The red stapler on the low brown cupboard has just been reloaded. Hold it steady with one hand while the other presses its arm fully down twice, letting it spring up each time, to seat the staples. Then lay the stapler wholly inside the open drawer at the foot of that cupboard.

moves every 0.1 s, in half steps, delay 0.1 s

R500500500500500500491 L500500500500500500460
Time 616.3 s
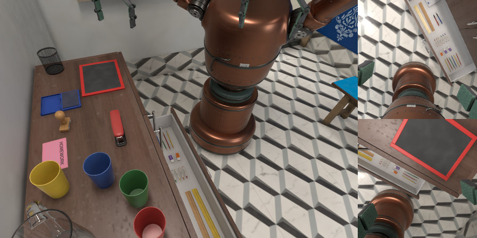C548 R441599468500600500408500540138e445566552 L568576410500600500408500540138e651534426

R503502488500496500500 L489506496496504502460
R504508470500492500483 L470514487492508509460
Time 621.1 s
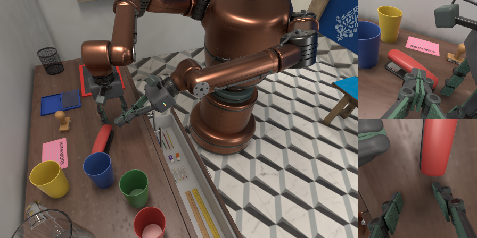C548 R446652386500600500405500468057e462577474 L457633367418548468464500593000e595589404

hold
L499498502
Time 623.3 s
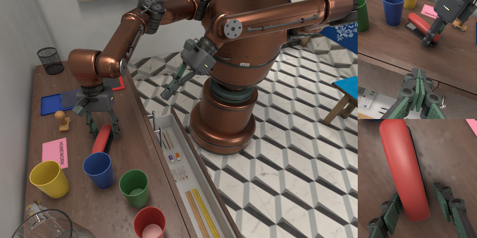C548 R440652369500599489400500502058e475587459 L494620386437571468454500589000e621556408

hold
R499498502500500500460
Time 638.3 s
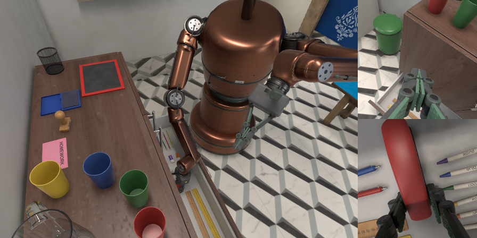C548 R509825399489599496463500593037e499695463 L549633345452572450428499569000e666596394

hold
hold
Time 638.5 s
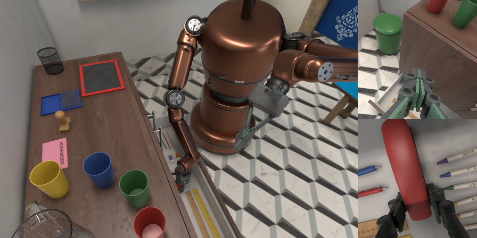C548 R509825399489599496463500593040e500695463 L549633345452572450428499569000e666596394

hold
R500494500
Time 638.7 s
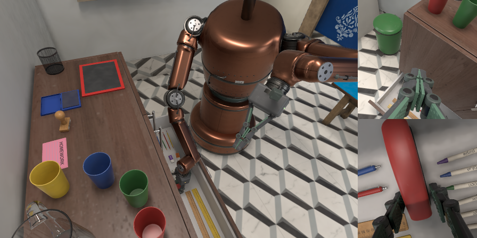C548 R509825399489599496463500593051e500696463 L549633345452572450428499569000e666596394

R500472500
R500440500500500500540
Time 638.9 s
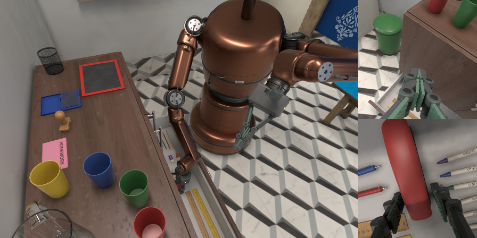C548 R509825399489599496463500593051e498695463 L549633345452572450428499569000e666596394

R500400500498500499540e393434488
R505372503500502500540e384414487
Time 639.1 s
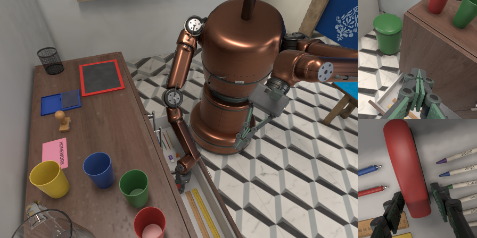C548 R509820399489599496463500593054e491691463 L549633345451572450428499569000e666596394

R519356507500500500540e393408488
R536352514501500498540e412412488
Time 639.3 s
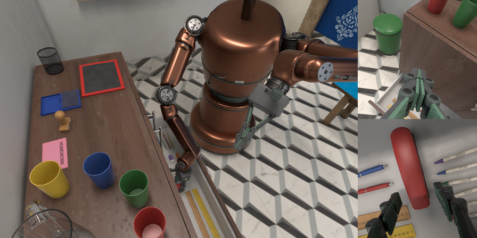C548 R510807400489599495464501593074e482684462 L549633345451572450428499569000e666596394

R552354522501500498540e433418488
R564362526501500498540e450426487
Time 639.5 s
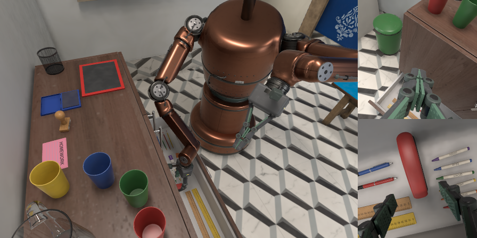C548 R513796401489599495463501593092e475677461 L549633345451572450428499569000e666596394

R564380526503500499540
R554402523502500501537
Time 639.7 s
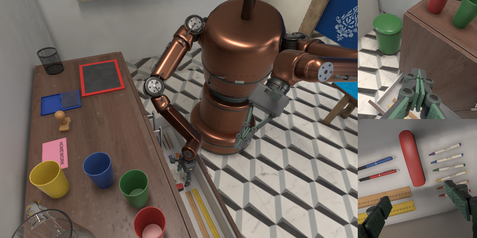C548 R518785403489599494463501593110e472672460 L549633345451572450428499569000e666596394

R536436514
R518466508
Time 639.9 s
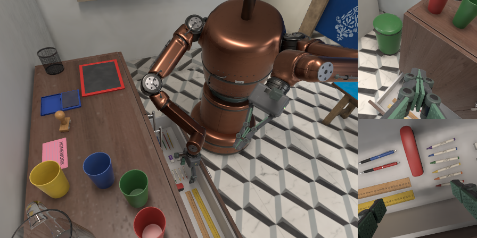C548 R521780404489599495463501593123e471669459 L549633345451572450428499569000e666596394

hold
R503496502
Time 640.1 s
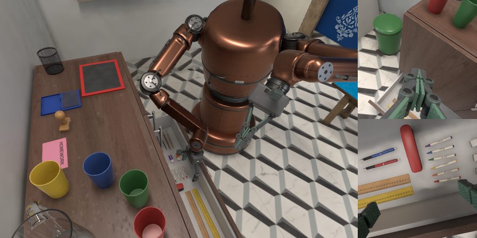C548 R523777405489599495463501593138e470668459 L549633345451572450428499569000e666596394

hold
hold
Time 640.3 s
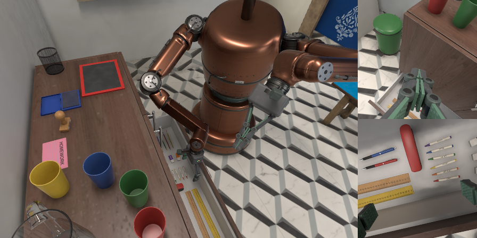C548 R523777405489599495463501593138e471668459 L549633345452572450428499569000e666596394

hold
hold
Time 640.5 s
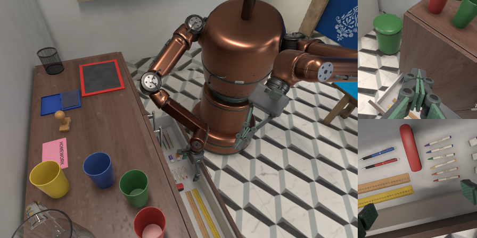C548 R523777405489599495463500593138e471668459 L549633345451572450428499569000e666596394

hold
hold
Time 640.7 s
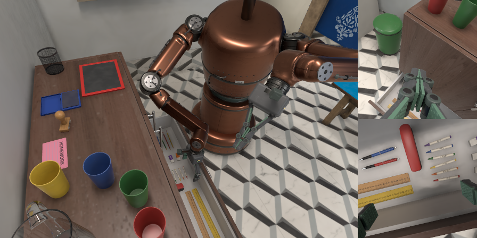C548 R523777405489599495463500593138e471668459 L549633345451572450428499569000e666596394

hold
hold
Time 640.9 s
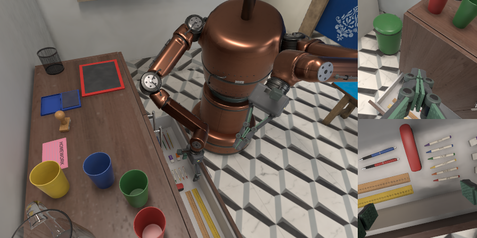C548 R523777405489599495463500593138e471668459 L549633345452572450428499569000e666596394

hold
hold
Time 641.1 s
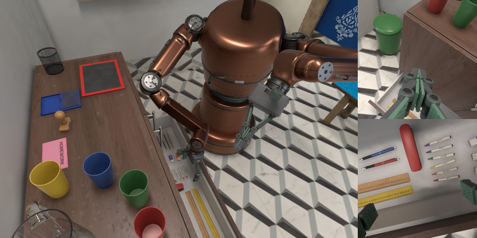C548 R523777405489599495463500593138e471668459 L549633345452572450428499569000e666596394

done
